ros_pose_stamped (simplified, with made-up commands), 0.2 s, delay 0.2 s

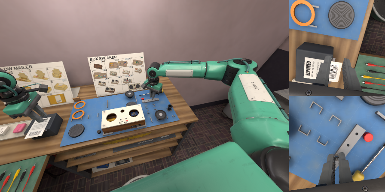R 604 -242 76, 0 0 -100, 78 63 0, 8. L 538 342 181, -1 0 -100, -100 8 1, 22. Base. Camera 133 -26 578, 68 -23 -70, -32 -95 0
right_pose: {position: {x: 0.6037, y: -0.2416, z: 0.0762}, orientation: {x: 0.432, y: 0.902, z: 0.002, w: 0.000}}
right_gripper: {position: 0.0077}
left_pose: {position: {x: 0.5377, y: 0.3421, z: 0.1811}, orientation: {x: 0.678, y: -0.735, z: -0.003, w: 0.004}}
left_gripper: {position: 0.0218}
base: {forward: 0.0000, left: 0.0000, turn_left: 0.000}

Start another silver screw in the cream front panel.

right_pose: {position: {x: 0.5474, y: -0.1965, z: 0.1045}, orientation: {x: 0.059, y: 0.998, z: -0.002, w: -0.001}}
right_gripper: {position: 0.0000}
left_pose: {position: {x: 0.5378, y: 0.3423, z: 0.1809}, orientation: {x: 0.678, y: -0.735, z: -0.003, w: 0.004}}
